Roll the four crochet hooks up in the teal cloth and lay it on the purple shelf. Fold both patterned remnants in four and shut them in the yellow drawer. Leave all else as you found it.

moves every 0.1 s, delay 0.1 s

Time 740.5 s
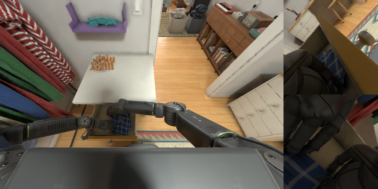C558 R446673317500599512400500499000t515535604i518549605m502540606r489538602l477540592e538607294 L447673292511599508401511499000t512467606i517455605m503458607r489461603l477460592e379581258 E500557

hold
hold
L500502499
hold
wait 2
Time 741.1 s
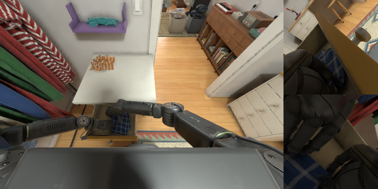C558 R445674317500599512400500499000t515535604i518549605m502540606r489538602l477540592e536607294 L446674292511599509401511499000t512467606i517455605m503458607r489461602l477460592e379581258 E500557

R500501500t499508497i499498499m501497498r500503501l499502500 L499502499t502486495i500504498m501505497r500498500l499498500
R499501500t498497499i500504500m500508500r500508501l497511501 Lt501499498i500495500m500494499r500493500l498492501
R498501499t498484500i500511500m500515499r499521501l498522501 L497502499t501513499i500486500m501486499r498479501l498478501
R497500499t498480501i500513501m500518500r500521501l501519500 L497501499t500518499i500483500m501483499r499478500l500478500
R496500499t499482501m501513499r501514499l502512499 L496500499t500517500i500486500m501487499r501484500l502485499
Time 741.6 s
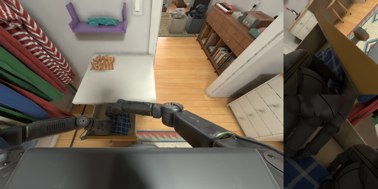C558 R445674317500599512400500499013t513528604i518556605m502550605r489552603l475555593e535607294 L445674292511599508401511499012t513472605i517446605m503449606r488448603l474446593e379581258 E500557

R496500499t499491500m501511500r501508499l501506499 L497500499t500509500i500493500m500490499r501492499
R496501499r500504499l501505499 L497501499i500498500l501497499
R496501499t500499500 L496501500
R496500500m500501500 L496501500r500499500
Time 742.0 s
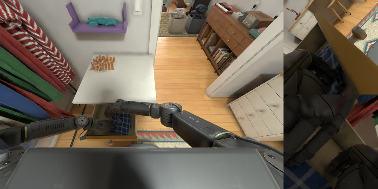C558 R443674317500599512400500499036t512515604i518563606m503563605r490563602l477565592e534606293 L444674292510599508401511499036t513485605i517436605m503437605r489437602l476436592e379580257 E500557

R496500500 L496500500
R497500500 L497500499
R498501499 L498501499
L499501499
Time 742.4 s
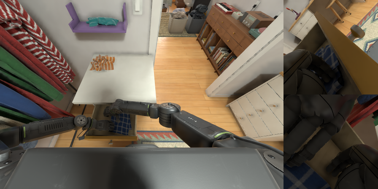C558 R442674317500599512400500500036t513515605i518563606m503564605r489564602l477566592e532606293 L442674292511599508401511499036t513485605i517436605m503436605r489436602l476435592e378580256 E500557

hold
R500500499
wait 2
Re498494506
Re498490509
Re497487512
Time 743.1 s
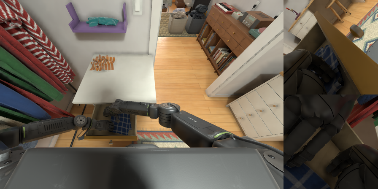C558 R441674317500599512400500499036t513515605i518563606m503564605r489564602l477566592e532606293 L442674292510599508401511499036t513485605i517436605m503436605r489436602l476435592e378580256 E500557

R500501500 L500501499
R498501500 L498500499
R495500500500500501500 L495500499
R493500499e493502495 L492500500
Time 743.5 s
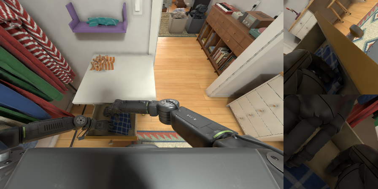C558 R441674317500599512400500499036t513515605i518563606m503564605r489564602l477566592e531603296 L441674292510599508401511499036t513485605i517436605m503436605r489436602l476435592e378580256 E500557

R491500499500500502500e491503494 L490500500
R490500499500500502500 L490500500
R490499499500500502500 L490500499
R490498499500500502500 L490498499
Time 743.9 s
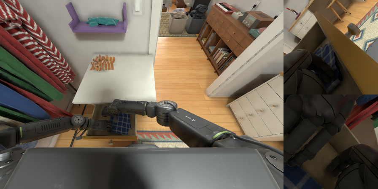C558 R438674317498599512400498499036t513515605i518563606m503564605r489564602l477566592e528603294 L438674292510599508401511499036t513485605i517436605m503436605r489436602l476435592e378579255 E500557

R492493499500500503500 L492494499
R495488500500500503500e502500501 L494488499
R498485500500500503500 L497485499
R499486500 L498486499
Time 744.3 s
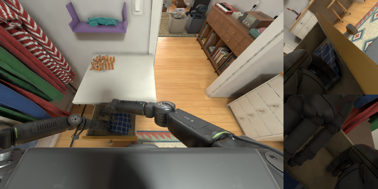C558 R435672316495599512400495499036t513515605i518563606m503564605r489564602l477566592e527603293 L435672292511599508401511499036t513485605i517436605m503436605r489436602l476435592e377576253 E500557

R499490499501500502500 L500491499
L500496500
hold
hold
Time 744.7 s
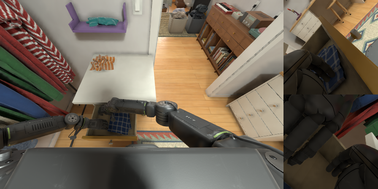C558 R434667317493599512400493499036t513515605i518563606m503564605r489564602l477566592e528603294 L434668292510599508401511499036t513485605i517436605m503436605r489436602l476435592e375573252 E500557

L501500499
hold
hold
hold
hold
R501501499
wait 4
Le500502495
Le500505490
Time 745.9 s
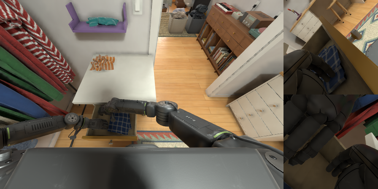C558 R434668316493599512400493499036t513515605i518563606m503564605r489564602l477566592e528603294 L434668292510599508401511499036t513485605i517436605m503436605r489436602l476435592e375573252 E500557

Le500507486
Le501509485
Le502510484
Le502511482
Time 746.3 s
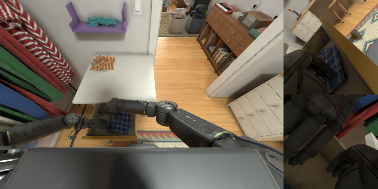C558 R434668316493599512400493499036t513515605i518563606m503564605r489564602l477566592e528603294 L434668292511599508401511499036t513485605i517436605m503436605r489436602l476435592e376576248 E500557

Le504514481
Le505516479
L501501500501500500500e508519476
Le511523473
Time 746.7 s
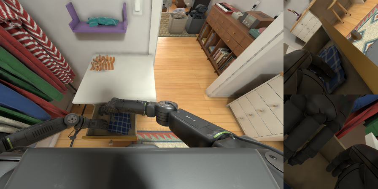C558 R434668316493599512400493499036t513515605i518563606m503564605r489564602l477566592e528603294 L434668292511599508401511499036t513485605i517436605m503436605r489436602l476435592e377581242 E500557

Le515527470
L500500500e520531468
Le526535468
R502497500 L499498500e527532472
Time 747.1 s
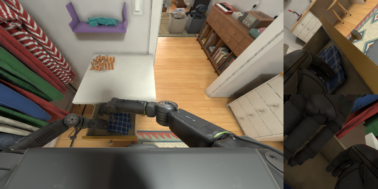C558 R434668317493599512400493499036t513515605i518563606m503564605r489564602l477566592e528603294 L435668292511599509401511500036t513485605i517436605m503436605r489436602l476435592e383591232 E500557

R504490499 L499493499500498499500e517518480
R506479499500501501500 L500484499499496497500e505502487
R508467498500502502500 L500474499499495494500
R511458498500502502500 L500467500499494492500
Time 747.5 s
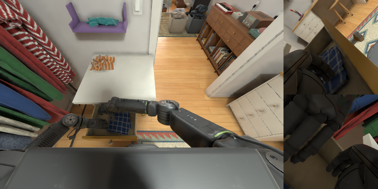C558 R435664317493599512400493500036t513515605i518563606m503564605r489564602l477566592e531603296 L434665292512599509401513498036t513485605i517436605m503436605r489436602l476435592e389599224 E500557

R512452498500502502500 L500463500499493492500
R517456497499502502500 L500464500499492491500
R527468497 L500469498499491491500
R538481497499502500500 L500477497500491491500
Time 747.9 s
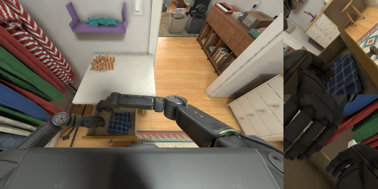C558 R439649316491599513401490502036t513515605i518563606m503564605r489564602l477566592e539601300 L434653292521597509403522489036t513485605i517436605m503436605r489436602l476435592e388594220 E500557

R546489497498502499500 L500484496501490491500e511503479
R550493496498502499500 L499489496501490491500e514507478
R551494496498502499500 L499492496501489491500
R551495496498502499500e548493500 L498493495501490491500
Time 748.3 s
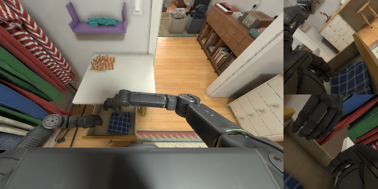C558 R453643315491599511401490505036t513515605i518563606m503564605r489564602l477566592e554601302 L434646291530595512408532478036t513485605i517436605m503436605r489436602l476435592e390594212 E500557

R551495497498502499500 L498493495501490492500
R552495497498502499500 L499493495501490492500
R552495497498502499500 L499493495501489492500
R549496497498501498500 L499494495501490492500
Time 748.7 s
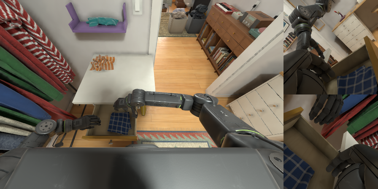C558 R473640315492599510401491508036t513515605i518563606m503564605r489564602l477566592e575598300 L433642290539590518416543467036t513485605i517436605m503436605r489436602l476435592e397596204 E500557

R540497497498501498500 L499495496501492493500
R529498498498501499500 L499497497501494495500
R516500498
R507501499 L500500499
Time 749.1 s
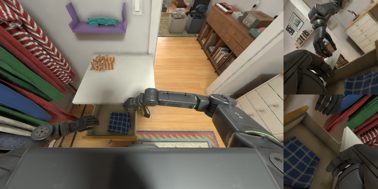C558 R484639314493599508401493509036t513515605i517563606m503564605r489564602l477566592e584596298 L432640289544587523423549460036t513485605i517436605m503436605r489436602l476435592e400597201 E500557

hold
hold
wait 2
R501500499 L502500499
hold
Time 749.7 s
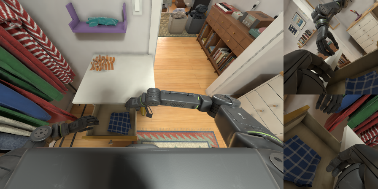C558 R486639314494600507401493510036t513515605i517563606m503564605r489564602l477566592e586595298 L432640289544587524424550459036t513485605i517436605m503436605r489436602l476435592e400597200 E500557

hold
hold
R494505495500499500500t500496500i500504500m500504500r500504500l500504500 L500501500
R486509489t500493500i500507500m500507500r500507500l500507500 L498501500
R475515482501498499500t500494500 L496500501500499500500
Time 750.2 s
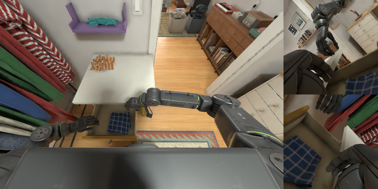C558 R486639314494600507401493509038t513514605i518564606m503565605r489565602l477567592e585595298 L432640289544587524424550459036t513485605i517436605m503436605r489436602l476435592e400597200 E500557

R467520477501497498500 L494500502
R463523473501497498500 L493500502
R461523472501497498500 L493500502
R461524472501497499500 L493500502
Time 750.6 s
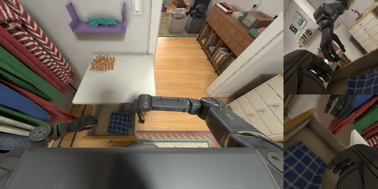C558 R476645307495600508400495506049t512508605i518570606m503570605r489571602l477573592e575602298 L430640290544587524424550458036t513485605i517436605m503436605r489436602l476435592e400597201 E500557

R463525473501497499500 L493500503500499500500
R471533476501497498500 L493500503
R479541480501497498500 L493499503
R485547482500497498500 L493499502
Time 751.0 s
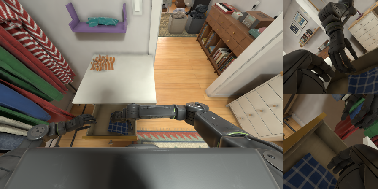C558 R463654298497600508400497503049t512508605i518570606m503571605r489571602l477573592e562608295 L428640291544587524425550458036t513485605i517436605m503436605r489436602l476435592e399597202 E500557

R487547484500497498500 L494499502
R491536489e484507492 L494500502500499500500
R496523493 L493500502
R500513498 L493500503
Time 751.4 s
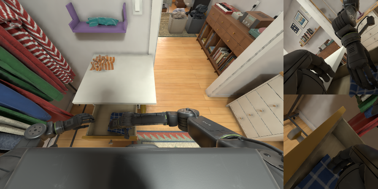C558 R458670292500600508400500499049t512508605i518570606m503571605r489571602l477573592e554613290 L425639292544586524425550457036t513485605i517436605m503436605r489436602l476435592e399597203 E500557

R501510499 L493500503
R501509499 L493500503
R500508499 L493500502500499501500
R500507499 L494500502
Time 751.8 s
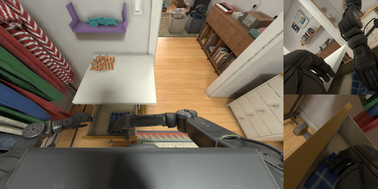C558 R458674292500600508400500499049t512508605i518570606m503571605r489571602l477573592e553614289 L422639293544586524425550457036t513485605i517436605m503436605r489436602l476435592e398598204 E500557

R500505499 L496500501
R501504499
R501503500
hold
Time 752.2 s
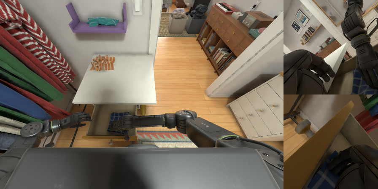C558 R457675292500600508400500499050t512508605i517570606m503571605r489571602l477573592e553614288 L420639294543587525425550456036t513485605i517436605m503436605r489436602l476435592e397598205 E500557

hold
R501503502
R501503504501500500500i501501500
R501503507502500500500i501501499
R501503510503500499500i500501499m501500500
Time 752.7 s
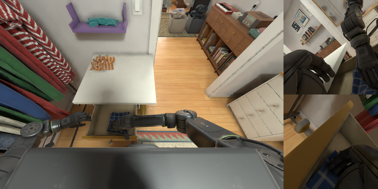C558 R457675293499600509400499499050t513508605i518570605m503571605r489571602l477573592e553614289 L420639294543587525425550456036t513485605i517436605m503436605r489436602l476435592e397598205 E500557

R502502512503500499500
R502502512503500500500i500501500
R502502512503500500500
R501502512503500500500
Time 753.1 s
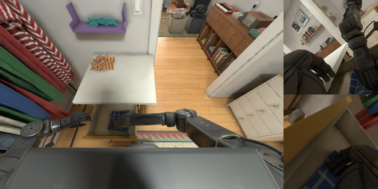C558 R458675297500599512400500499050t513508605i518571605m504571605r489571602l477573592e553613290 L420639294543587525425550456036t513485605i517436605m503436605r489436602l476435592e397598205 E500557

R501502513504500500500m499500500
R501502513i499500501
R501502513503500500500
R501502512503500500500
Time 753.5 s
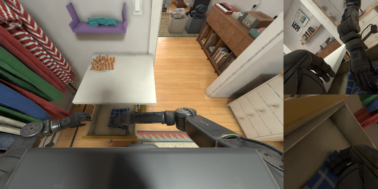C558 R457675301499599516400499499050t513508605i518571605m503571605r489571602l477573592e552612291 L420639294543587525425550456036t513485605i517436605m503436605r489436602l476435592e397598205 E500557

R502502512504500500500
R502502512
R502502510503500499500
R501502508t499499500
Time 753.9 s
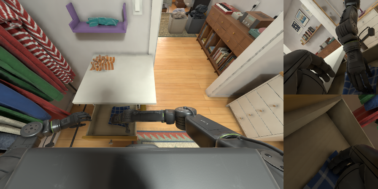C558 R457675305499598519400499499050t513508605i517571606m503571605r489571602l477573592e552612292 L420639294543587525425550456036t513485605i517436605m503436605r489436602l476435592e397598205 E500557

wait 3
Ri501499500
hold
hold
R502502502501501500500
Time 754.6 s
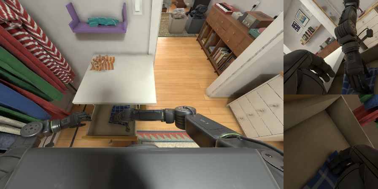C558 R457675307500598520400500499050t512508605i518571605m503571605r489571602l477573592e552611292 L420639294543587525425550456036t513485605i517436605m503436605r489436602l476435592e397598205 E500557

R502502505502501500500
R502502508504500500500
R501502511505500500500
R501502512506500499500
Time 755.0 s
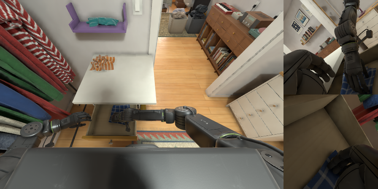C558 R457675308499597523400499499050t512508605i518571605m503571605r489571602l477573592e552612292 L420639294543587525425550456036t513485605i517436605m503436605r489436602l476435592e397598205 E500557

R501502513506500499500
R502502513506500499500i499500500
R502502513506500500500
R501503513506500500500
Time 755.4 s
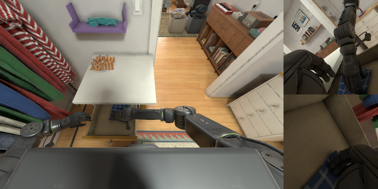C558 R457675313499595530400500499050t512508605i517571605m503571605r489571602l477573592e551611292 L420639294543587525425550456036t513485605i517436605m503436605r489436602l476435592e397598205 E500557

R501502513506501500500
R501502512506501499500
R501502512506500499500i501499500
R501502513506500499500
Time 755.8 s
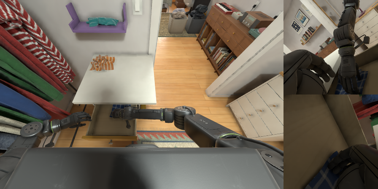C558 R457675318499593536400500499050t512508605i517571605m503571605r489571602l477573592e550611292 L420639294543587525425550456036t513485605i517436605m503436605r489436602l476435592e397598205 E500557

R502502513505500500500
R502502513505500500500
R502502512505500500500
R501502511505500499500
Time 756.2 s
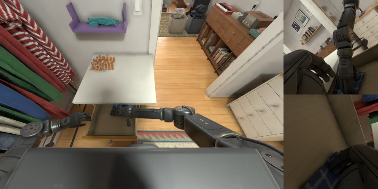C558 R457675322499591541400499499050t512508605i518570605m503571605r489571602l477573592e550611292 L420639294543587525425550456036t513485605i517436605m503436605r489436602l476435592e397598205 E500557

R501502508504501499500
R501502505
hold
R502502502501500500500i500501500
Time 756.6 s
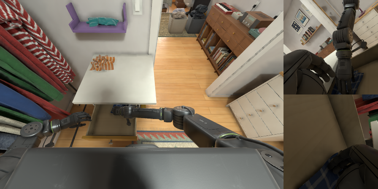C558 R457675324499589545400500499050t512508605i518570605m503571605r489571602l477573592e549611292 L420639294543587525425550456036t513485605i517436605m503436605r489436602l476435592e397598205 E500557

hold
hold
R501502500i501500500
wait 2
R501501500
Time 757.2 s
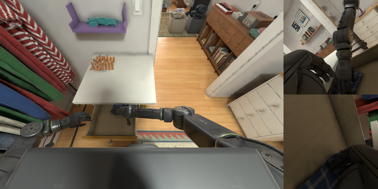C558 R457675324499589545400499499050t512508605i518570605m503571605r489571602l477573592e549611292 L420639294543587525425550456036t513485605i517436605m503436605r489436602l476435592e397597205 E500557

R501500500
R501498499
R502496498
R501495498
R501493497
R503489493499503501500i499500500
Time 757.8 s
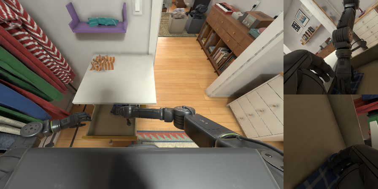C558 R457674324499589545400500499050t512508605i518571605m503571605r489571602l477573592e550611292 L420639294543587525425550456036t513485605i517436605m503436605r489436602l476435592e397597205 E500557

R506484488498505502500e512500500
R508480484497507503500
R509477482496508504500
R509476481496508504500
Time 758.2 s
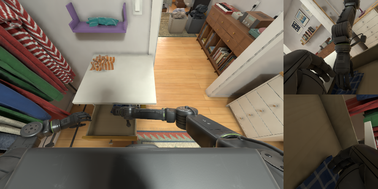C558 R459669321500590543400498504050t512508605i517571605m503571605r489571602l477573592e554612292 L421639294543587525425550456036t513485605i517436605m503436605r489436602l476435592e398597205 E500557

R509477482496508504500
R508481484497507503500
R506486488498506502500
R504492492
